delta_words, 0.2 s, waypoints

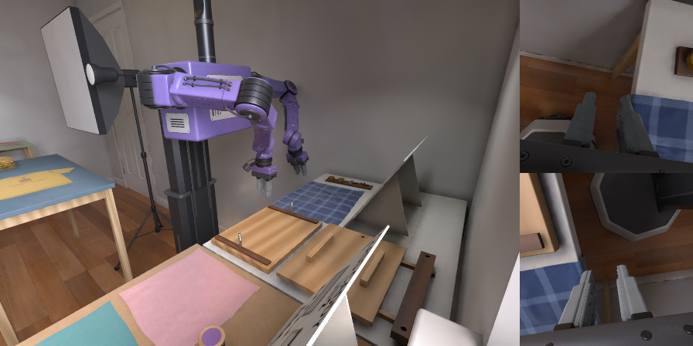R 6 416 973, 0 100 0, -78 0 63, 28. L 197 409 1209, 27 90 33, 78 0 -63, 28. Base. Camera 1239, -1 32 95, 100 3 0

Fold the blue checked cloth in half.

R right 33 up 31 near 25 tipaway 0 L right 32 up 31 near 25 tipnear 1 tipleft 1 B500500500
